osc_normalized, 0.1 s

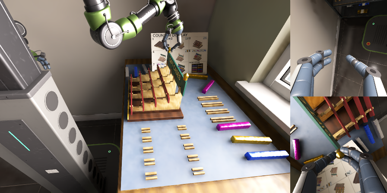R 297 -599 250, 8 6 -99, 50 86 9, 8, tips 0 -12 142, 12 12 146, -12 13 146. L 303 143 135, 42 -11 -90, -91 -3 -42, 36, tips 0 27 146, 12 -26 147, -12 -26 147. Base. Camera -455 -383 523, 77 -7 -64, -9 -100 1

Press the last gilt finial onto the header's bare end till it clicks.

[0.005, 0.002, 0.015, 0.000, 0.000, 0.000, 1.00, 0.000, 0.000, 0.000, 0.000, 0.000, 0.000, 0.000, 0.000, 0.000, 0.000, 0.000, 0.000, 0.000, 0.000, 0.000, 0.43, 0.000, 0.000, 0.000, 0.000, 0.000, 0.000, 0.000, 0.000, 0.000, 0.000, 0.000, 0.000]
